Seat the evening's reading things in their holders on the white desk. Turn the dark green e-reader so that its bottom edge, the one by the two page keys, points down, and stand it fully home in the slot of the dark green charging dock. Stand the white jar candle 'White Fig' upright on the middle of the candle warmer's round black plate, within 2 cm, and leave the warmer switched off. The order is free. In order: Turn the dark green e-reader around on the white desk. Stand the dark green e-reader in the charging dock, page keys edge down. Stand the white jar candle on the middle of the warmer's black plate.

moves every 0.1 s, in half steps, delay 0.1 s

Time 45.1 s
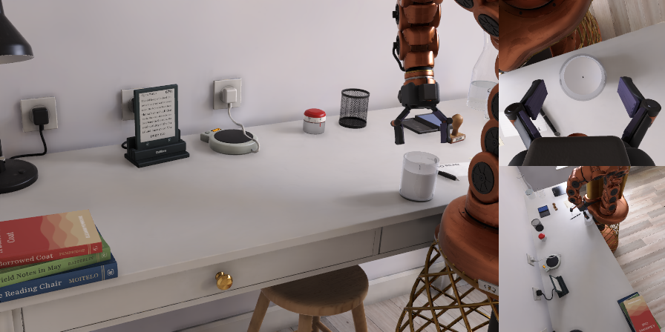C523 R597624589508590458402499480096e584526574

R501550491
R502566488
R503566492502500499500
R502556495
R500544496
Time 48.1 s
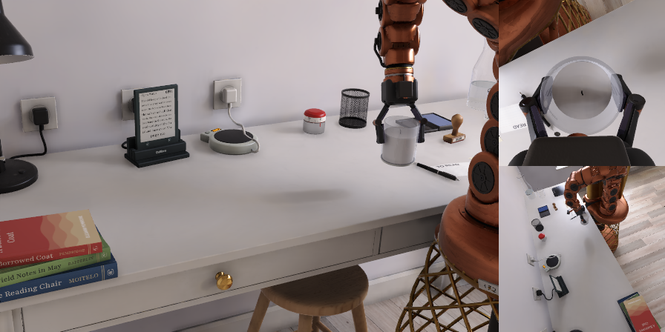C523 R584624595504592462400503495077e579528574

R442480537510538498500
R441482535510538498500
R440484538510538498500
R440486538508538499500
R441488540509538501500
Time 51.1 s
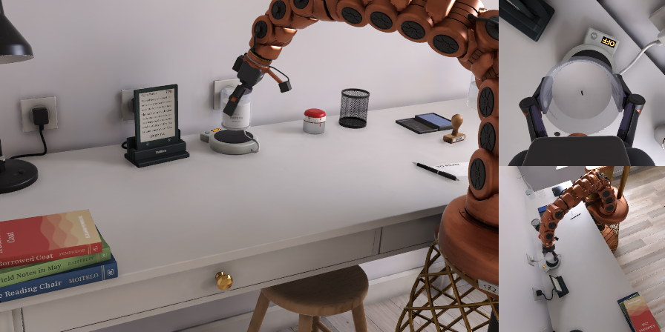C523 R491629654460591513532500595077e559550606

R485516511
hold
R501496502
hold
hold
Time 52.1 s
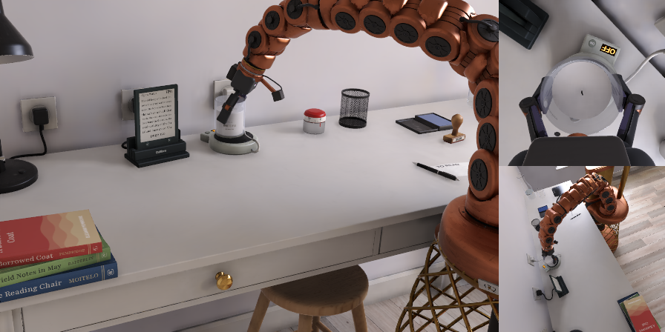C523 R488634656460591513532500595077e556555611

R502508499
R500508500
R500508500
R500498500
hold
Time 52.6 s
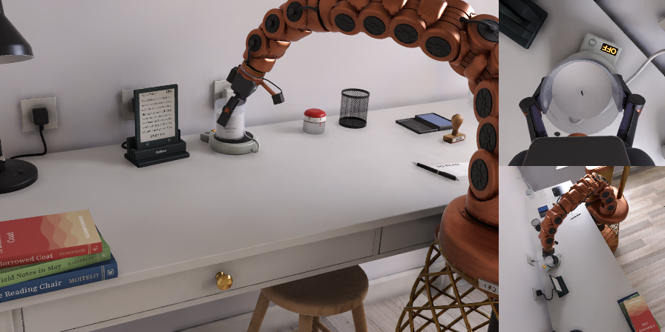C523 R488635656459590514532500595077e556556611

hold
hold
hold
hold
R500500500500500500519
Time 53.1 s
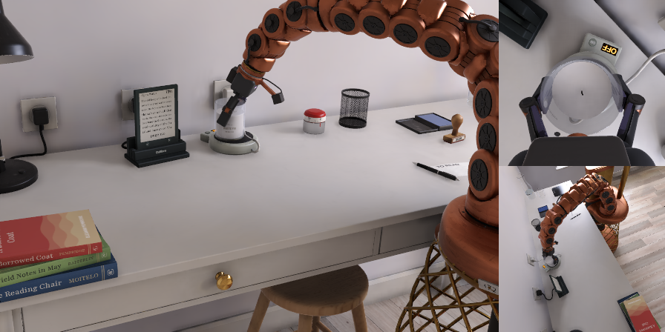C523 R488635656460591513532500595077e556556611

hold
hold
hold
hold
hold
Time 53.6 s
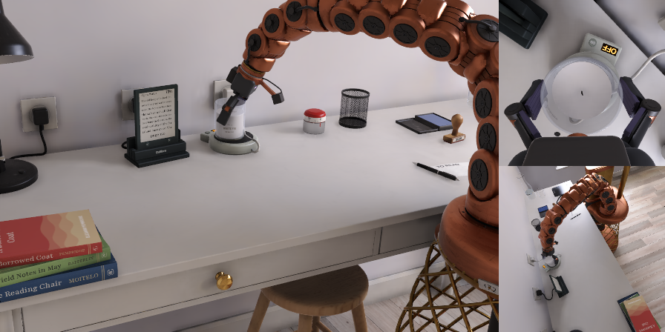C523 R488635656460591513532500595096e556556611

hold
hold
R510480498
R519458494
R528438490
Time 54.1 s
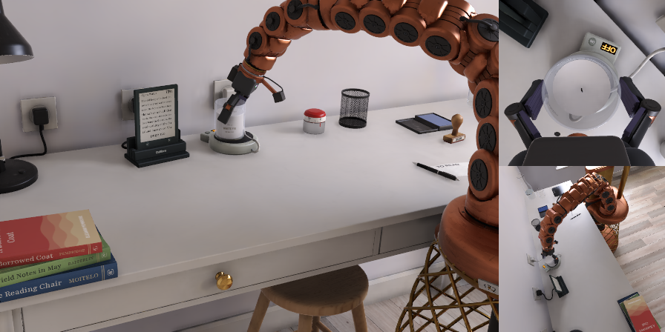C523 R489633655460590514532500595096e556555611

R534436484
R544436475
R554446463
R562458455499500498500
R566468449
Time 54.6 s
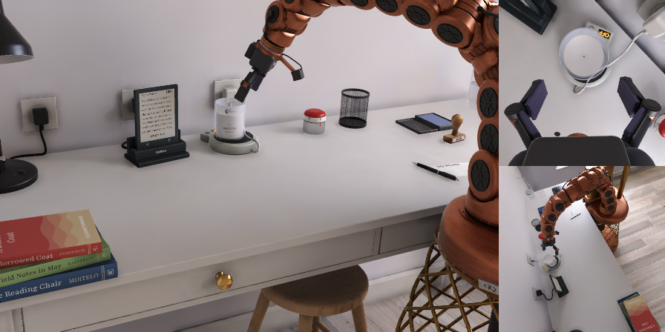C523 R500617650459590514532500595096e561540599

R560474451
R553476456
R542482465
R533488476
R515496485
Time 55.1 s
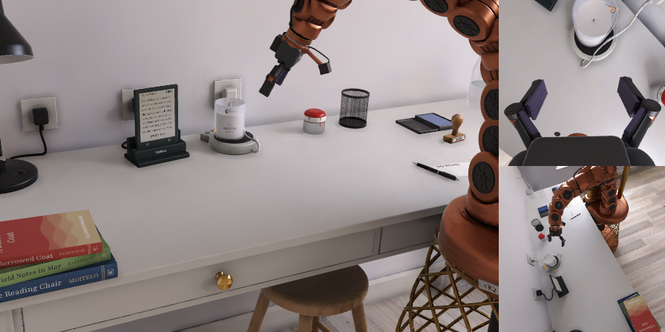C523 R514610640459590514532500595096e566529583

R506500493
R502502499
hold
hold
hold
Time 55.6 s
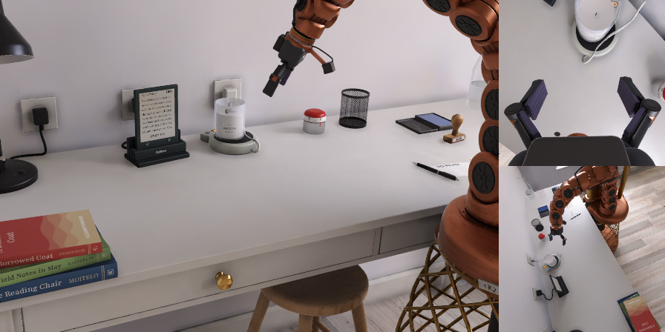C523 R516610638460590514532500595096e567528581

hold
hold
hold
hold
hold
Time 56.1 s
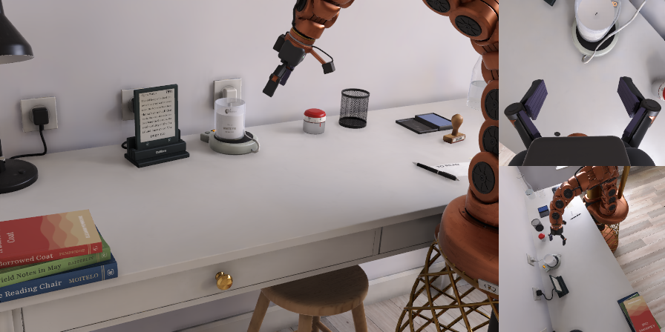C523 R516610638460590514532500595096e567528581

hold
hold
hold
hold
hold
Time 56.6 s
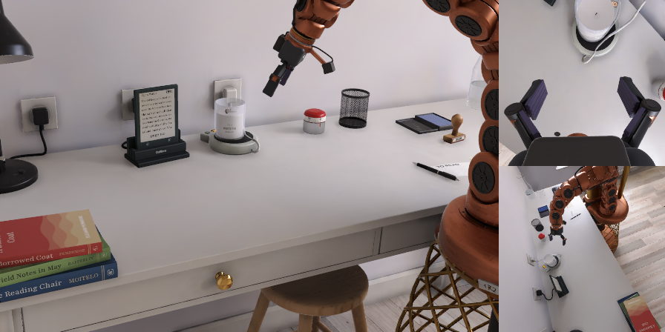C523 R516610638460590514532500595096e567528581

hold
hold
hold
hold
hold
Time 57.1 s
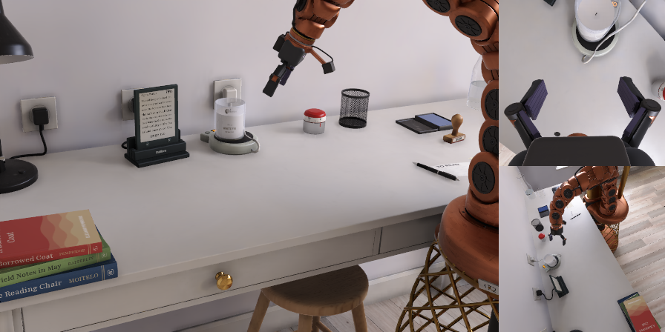C523 R516610638460590514532500595096e567528581

done
